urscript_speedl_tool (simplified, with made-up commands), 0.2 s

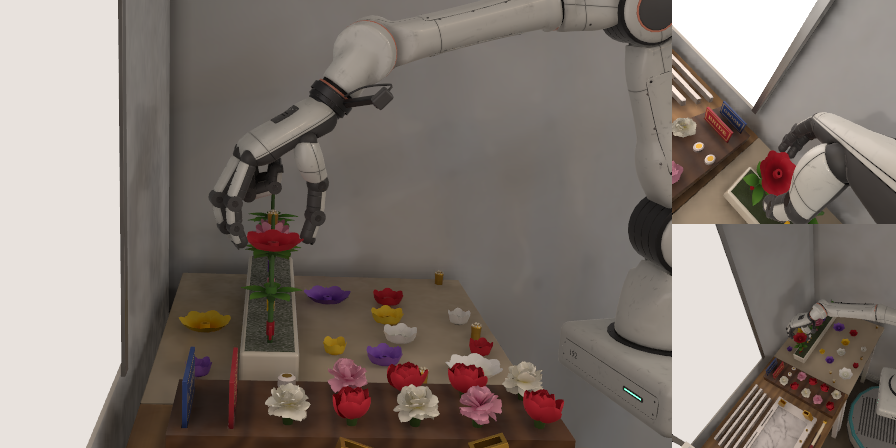R -73 330 1261, 0 100 0, -96 0 -29, 78, tips 21 17 177, 34 116 178, 9 117 178, -14 58 86, -31 57 78. Base. Camera 553, 1 24 97, 100 -5 0

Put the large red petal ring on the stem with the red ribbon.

speedl(in_tool([-0.001, 0.000, 0.025, 0.00, 0.00, 0.00]), a=5)
rq_move(136)
set_thumb([0.000, 0.000, 0.000])
set_index([0.000, 0.000, 0.000])
set_middle([0.000, 0.000, 0.000])
set_ring([0.000, 0.000, 0.000])
set_little([0.000, 0.000, 0.000])
set_base([0.000, 0.000, 0.00])
